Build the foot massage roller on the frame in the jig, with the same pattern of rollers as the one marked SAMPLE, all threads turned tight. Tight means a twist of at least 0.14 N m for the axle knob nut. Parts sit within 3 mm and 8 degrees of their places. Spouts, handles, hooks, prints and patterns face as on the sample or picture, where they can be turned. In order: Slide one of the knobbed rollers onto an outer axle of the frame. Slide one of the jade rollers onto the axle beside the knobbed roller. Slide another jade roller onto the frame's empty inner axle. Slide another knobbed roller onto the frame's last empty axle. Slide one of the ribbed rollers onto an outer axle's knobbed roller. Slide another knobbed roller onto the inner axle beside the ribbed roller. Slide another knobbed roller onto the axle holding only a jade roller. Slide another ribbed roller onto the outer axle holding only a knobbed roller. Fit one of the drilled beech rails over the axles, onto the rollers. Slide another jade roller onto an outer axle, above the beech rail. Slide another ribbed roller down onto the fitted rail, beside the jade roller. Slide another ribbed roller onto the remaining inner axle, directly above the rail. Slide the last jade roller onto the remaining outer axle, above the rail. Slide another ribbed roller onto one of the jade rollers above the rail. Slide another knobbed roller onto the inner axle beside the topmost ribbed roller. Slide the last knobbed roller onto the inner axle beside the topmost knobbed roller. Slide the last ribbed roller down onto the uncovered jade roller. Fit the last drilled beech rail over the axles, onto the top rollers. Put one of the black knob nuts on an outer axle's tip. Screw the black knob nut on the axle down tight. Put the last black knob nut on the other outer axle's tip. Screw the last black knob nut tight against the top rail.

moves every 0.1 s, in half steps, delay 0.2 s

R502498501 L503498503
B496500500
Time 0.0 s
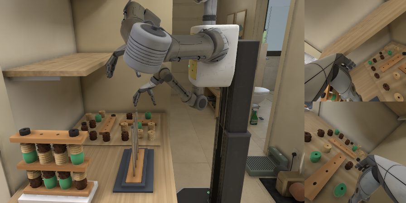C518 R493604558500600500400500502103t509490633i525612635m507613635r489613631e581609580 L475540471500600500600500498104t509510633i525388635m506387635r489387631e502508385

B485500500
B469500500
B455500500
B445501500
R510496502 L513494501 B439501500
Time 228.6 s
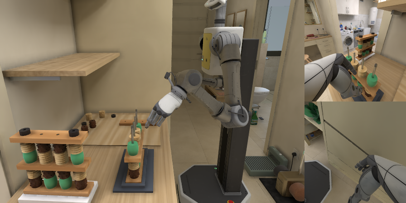C518 R568639652538593500407538500103t509490633i525612635m507613635r489613631e656593670 L502584447453584527545497589023t514477634i516421636m507453580r489456571e603596482

L442512603503514499500
L436516596503512499500
L433516593500512500500
L433516593500512500500
L431516592500512500500
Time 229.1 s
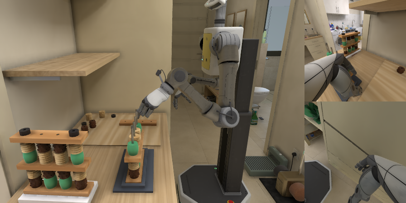C518 R567639652538593500407538500103t509490633i525612635m507613635r489613631e656593670 L489587474456584532555497584023t514477634i516421636m507453580r489456571e591600492

L431516592502512501500
L433516593501512503500
L434516591501512503500e451498535
L434516591500512500500
L434516591500512500500
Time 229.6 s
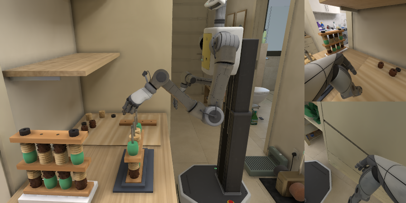C518 R567639652538593500407538500103t509490633i525612635m507613635r489613631e656593670 L471592497460584536563497577023t514477634i516421636m507453580r489456571e577601502

L432516590499512502500
L432516590501510503500
L432516590502510501500
L434516591502512501500e446482530
L434516591500512500500e447474506
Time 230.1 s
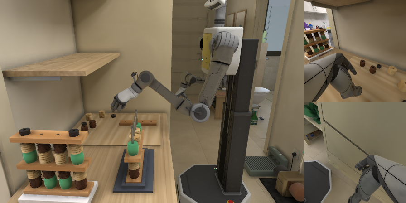C518 R568639652538593500407538500103t509490633i525612635m507613635r489613631e656593670 L453596521464584540571497571023t514477634i516421636m507453580r489456571e563599513

L433516588499510502500e445472510
L433516588499510502500e442472522
L433518588502512501500e441468517
L437522585502510501500e442466520
L450530565502508501500e457472518
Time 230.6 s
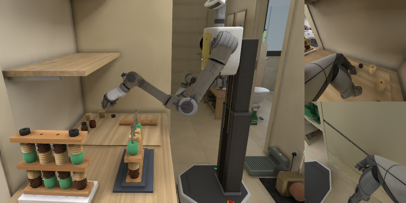C518 R568639652538593500407538500103t509490633i525612635m507613635r489613631e656593670 L435601545468584543578497563023t514477634i516421636m507453580r489456571e549592517

L470536541e476482504
L487530518e489490491
hold
hold
hold
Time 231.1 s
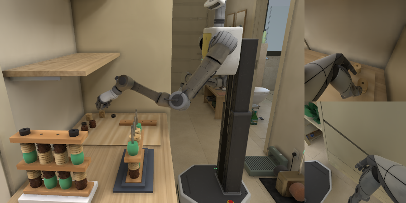C518 R568639653538593500407538500103t509490633i525612635m507613635r489613631e657593670 L426609557470584545581497559023t514477634i516421636m507453580r489456571e542588518

hold
hold
hold
L502498496
hold
hold
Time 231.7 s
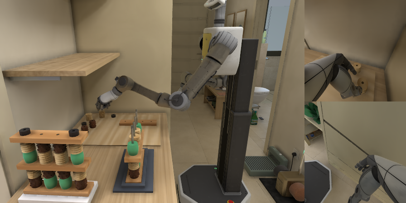C518 R568639653538593500407538500103t509490633i525612635m507613635r489613631e656593670 L426609557470584546581496559023t514477634i516421636m507453580r489456571e542588518

L503498499
hold
Lt500499500i500502500
L498506504t500502500i500498500
L495520511t500504500i500496500
L492528516i500496499
L489532519
L489530519e491494511
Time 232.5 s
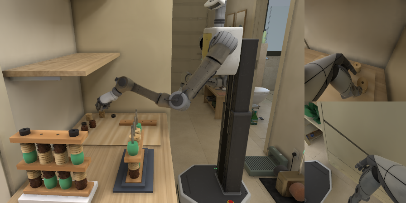C518 R568639653538593500407538500103t509490633i525612635m507613635r489613631e656593670 L425612558470584546581496559027t514479634i517419636m507453580r489456571e542588520

L492526516e486490496
L496516509499500502500e489490491
hold
hold
L503498499
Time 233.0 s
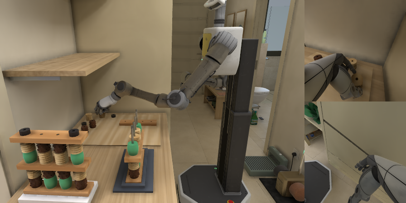C518 R568639653538593500407538500103t509490633i525612635m507613635r489613631e657593670 L422618562470584545581497559029t513481634i517418635m507453580r489456571e540586520

hold
Lt501496500i500501501
Lt501493500i499505501
Lt502490500i500508500
Lt502489500i500510500
Lt500496499i501507499
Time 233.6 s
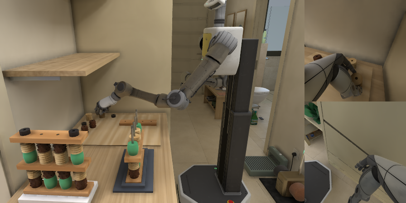C518 R568639653538593500407538500103t509490633i525612635m507613635r489613631e657593670 L422618562470584545581497559021t514475635i516421636m507453580r489456571e540586520

Lt501487496i502517496m500500497r500500497
Lt502477492i504526492
Lt502473492i503525492m500500496r500500497
Lt502472492i503526492m500500497r500500497
Lt502473492m500500497r500500497
